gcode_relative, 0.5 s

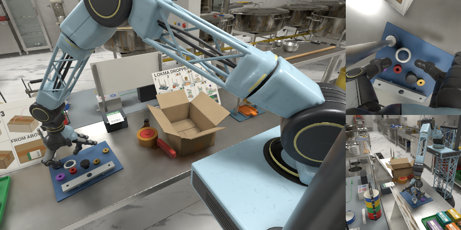R 656 560 857, 12 7 -99, 52 -85 0, 56, tips 0 -41 165, 30 125 157, 0 39 167, -30 124 158. Camera -86 406 1470, 74 -37 -56, -46 -89 -3

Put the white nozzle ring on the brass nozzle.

G91 G1 X3.5 Y0.3 Z-27.2 A0.0 B0.0 C0.0 S56.7
